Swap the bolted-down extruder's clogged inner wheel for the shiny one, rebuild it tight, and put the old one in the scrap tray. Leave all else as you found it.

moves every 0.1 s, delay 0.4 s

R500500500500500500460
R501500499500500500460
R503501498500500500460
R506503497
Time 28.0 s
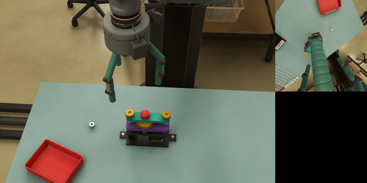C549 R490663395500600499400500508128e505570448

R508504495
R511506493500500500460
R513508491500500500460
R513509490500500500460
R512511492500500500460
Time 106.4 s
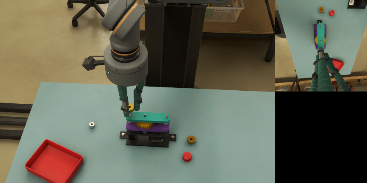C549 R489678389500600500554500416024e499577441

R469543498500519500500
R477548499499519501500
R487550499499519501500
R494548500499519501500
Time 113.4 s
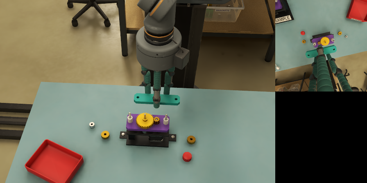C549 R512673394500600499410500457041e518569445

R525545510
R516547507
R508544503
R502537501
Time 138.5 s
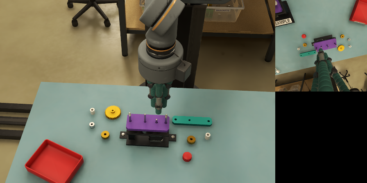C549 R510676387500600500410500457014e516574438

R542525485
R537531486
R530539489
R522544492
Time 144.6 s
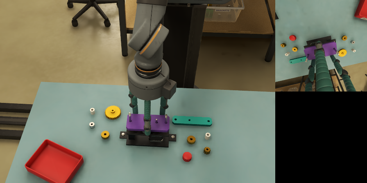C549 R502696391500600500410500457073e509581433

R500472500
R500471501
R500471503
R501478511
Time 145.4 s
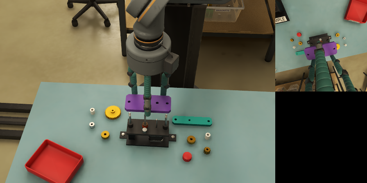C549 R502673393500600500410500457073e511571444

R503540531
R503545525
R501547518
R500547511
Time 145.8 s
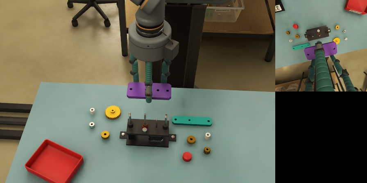C549 R503681407500600499410500457073e511567450

R500543504
R501534501
R501524500
R500514500
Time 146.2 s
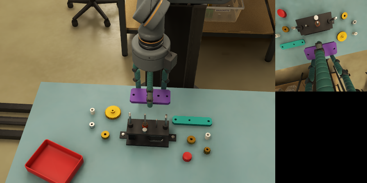C549 R504701416500600500410501457073e509574440

R500507500
R500503500
hold
hold
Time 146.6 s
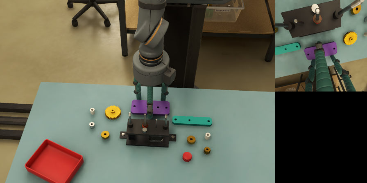C549 R504713416500600500410500457073e507582432

R500500500
hold
hold
hold
R500500500500500500512
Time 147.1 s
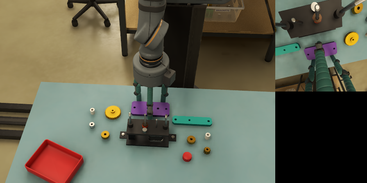C549 R504713416500600500410500457073e507583431

hold
hold
hold
hold
hold
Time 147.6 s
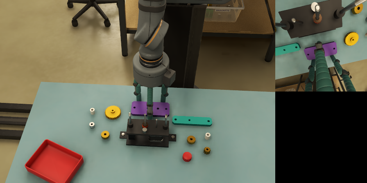C549 R504713416500600500410500457078e507583431

R500498500
R500493500
R500485500500503500500
R500474500500511500500
R500466500500517500460
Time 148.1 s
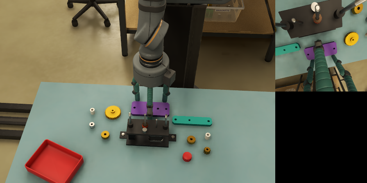C549 R504713416500600500410500457085e507583431

R499465498500519500460
R499467495500519500460
R498468490501519500460
R498470487501519500460
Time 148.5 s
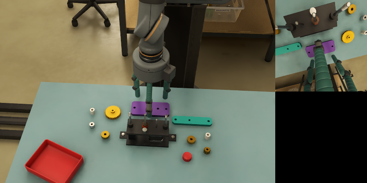C549 R504704416500600500406500467085e509575439

R498473483500520500460
R497475478500520500468
R496480473500519500500
R495485470500519501500
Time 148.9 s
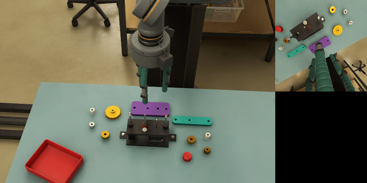C549 R503690413500600500400500495061e511568448

R495491468500519501500
R496497469500519500500
R495504472500519500500
R496509477500516500500
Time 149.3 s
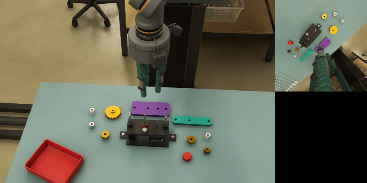C549 R502680403500600500403500524025e513569447

R498509487499510500500
R500506496499505500500
R500502500
hold
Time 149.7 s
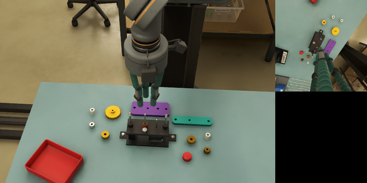C549 R499679391500600501414500551025e511576438

hold
hold
hold
R500508500
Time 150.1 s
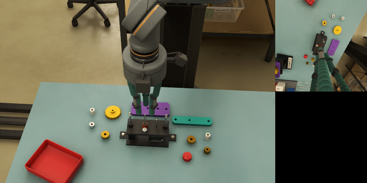C549 R499681389500600500418500557025e511576437

R500518500
R500526500
R500529500
R500528500
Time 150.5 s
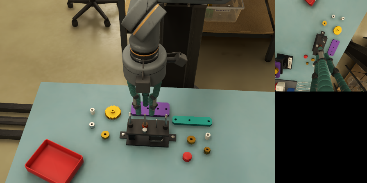C549 R499681389500600500418500557025e511576437

R500524500
R500517500
R500509500499501501500
R500503500
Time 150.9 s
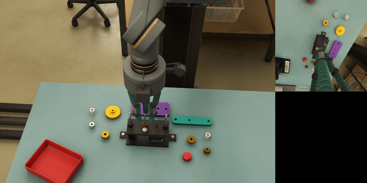C549 R499693389500600501418500557025e510582431

R501501500500500500487
hold
hold
hold
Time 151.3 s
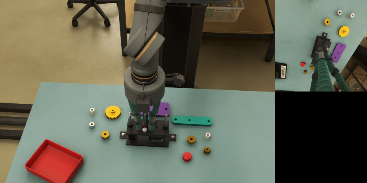C549 R499700388500600500418500557025e510584429

hold
hold
R500494500500500500494
R500487500
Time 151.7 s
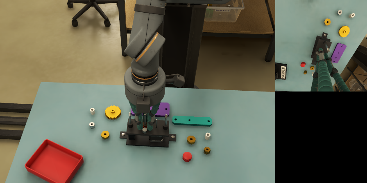C549 R499700388500600500418500557016e510585429

R500479500
R500474501
R500472500
R500472500
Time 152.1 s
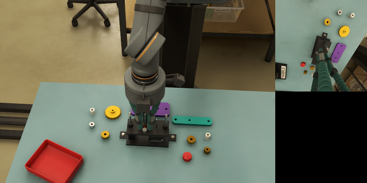C549 R499698388500600500418500557015e510583430

R500473500
R502474501
R506479506
R512486512
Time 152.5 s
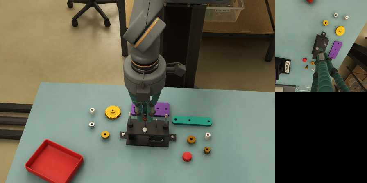C549 R499687388500600500418500557015e511578435

R523494523
R532502532
R535510535
R535516535
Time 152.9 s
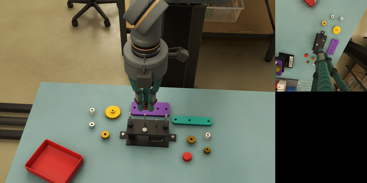C549 R501677390500600499418500557015e514573441

R533523534
R530529531
R525536525
R519542519
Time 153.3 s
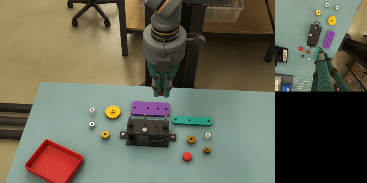C549 R515679403499600499418500557015e523567449

R511545512
R505543505
R501534501
R500524500
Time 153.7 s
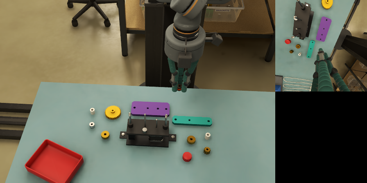C549 R527693416500600500418500557015e530570444

R500514500
R500507500
R500503500
hold
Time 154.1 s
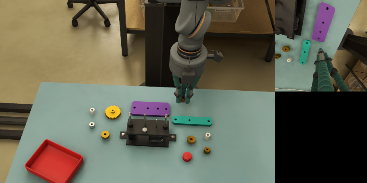C549 R529710418500600500418500557015e530580431

hold
R500501500500500500510
R500501500500500500509
hold
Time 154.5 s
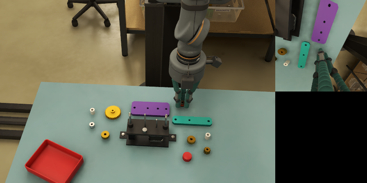C549 R529713418500600500418500557015e530581429

hold
hold
hold
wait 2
R500496500
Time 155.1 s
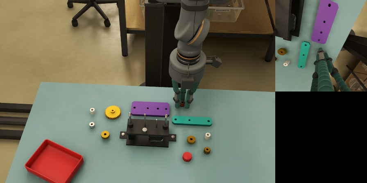C549 R529713418500600500418500557025e530582429

R500490500
R499485500
R498481500
R490480497500499500504
R477483493
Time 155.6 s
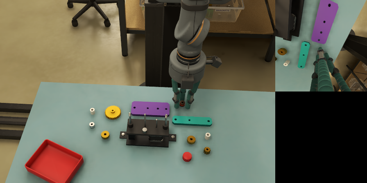C549 R529712418500600500418500557024e530580431

R464487489
R455490486
R451494485
R449496485
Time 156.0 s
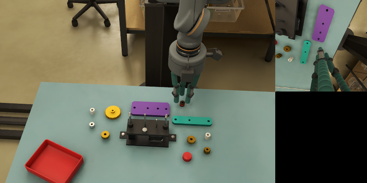C549 R527705417500600499418500557025e529575436

R449497485
R449498485
R449500485
R449501485
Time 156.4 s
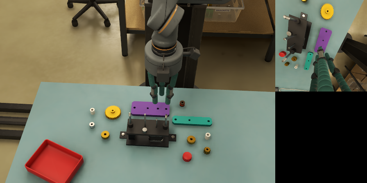C549 R506700411500600500417500556028e511575439

R450503485
R451504485
R456506487
R465508489
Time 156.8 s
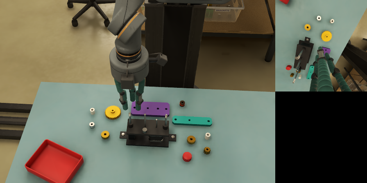C549 R487699406500600500417500556028e500578438

R477508493
R489506496
R496504498
hold
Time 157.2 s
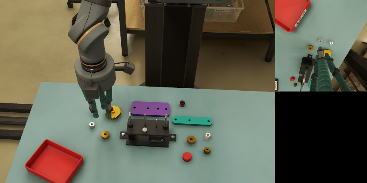C549 R464701400500600500418500557028e484588436

hold
R500500500
hold
hold
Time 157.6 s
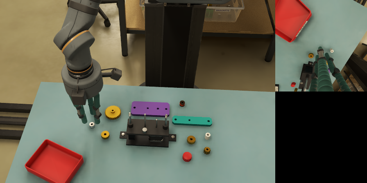C549 R459704398500600500417500556028e482590435

R499507499
R498514499500501500500
R498517499
R499517500
R500512500
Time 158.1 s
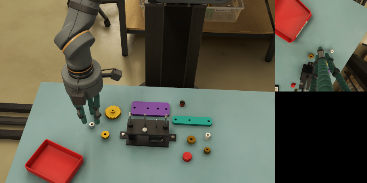C549 R459705398500600500417500556029e482591435

R501507500
R501503500
R500502500500500500483
R500501500
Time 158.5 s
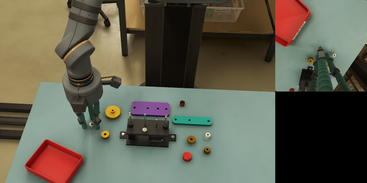C549 R458712398500600500418500557028e480596433

hold
hold
hold
hold
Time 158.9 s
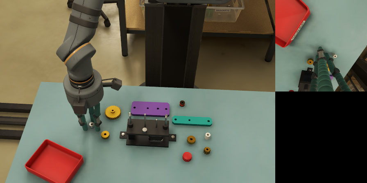C549 R459713398500600500418500557022e480596432

R500500500500500500494
hold
hold
R500494500
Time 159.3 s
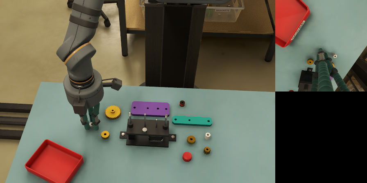C549 R459713398500600500418500557016e480596432

R500486500
R500474500
R501464500
R508457498
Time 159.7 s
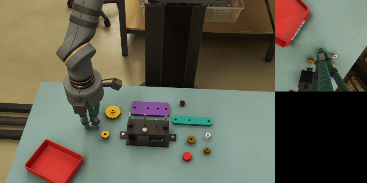C549 R459712398500600500418500557015e481596433

R518455496
R530460494
R539466492
R545474490
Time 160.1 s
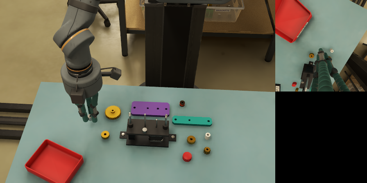C549 R460697397499600499418500557015e484587437

R548482489
R549489489
R547495490
R539501492
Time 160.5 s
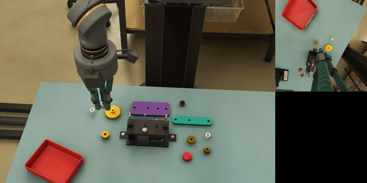C549 R475682394499600499418500557015e497578440

R528506494
R516508496
R506506498
R501503499
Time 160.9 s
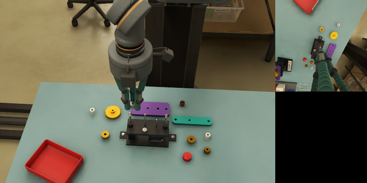C549 R495679390499600500418499557015e509576438

hold
R500500500
hold
hold
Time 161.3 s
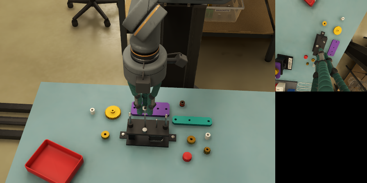C549 R499682388500600500418500557015e511576437

R500501500
R500504500
R500506500
R500506500
R500505500
R500505501
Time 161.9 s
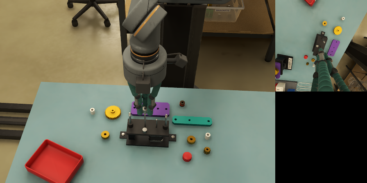C549 R499683388500600500418500557015e511577436

R500505500
R500504500
hold
hold
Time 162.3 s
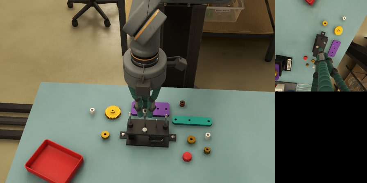C549 R499685389500600500418500557015e511578435

hold
R500507500
R501514500
R501519500
R500522500
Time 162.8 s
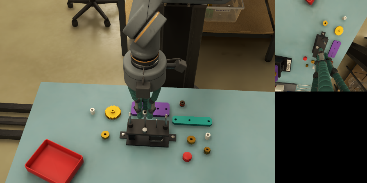C549 R499686388500600500418500557015e511578435

R500521500
R500518500
R500513501
R500508501
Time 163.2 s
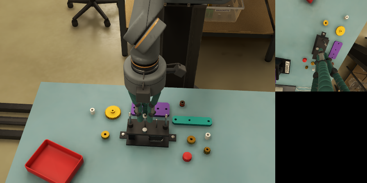C549 R499691388500600500418500557015e510580433

hold
hold
R501501500500500500510
R501501500500500500509
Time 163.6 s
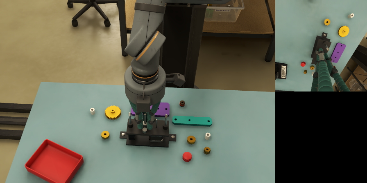C549 R499700388500600500418500557015e509584429

hold
hold
R499499500
R499494500
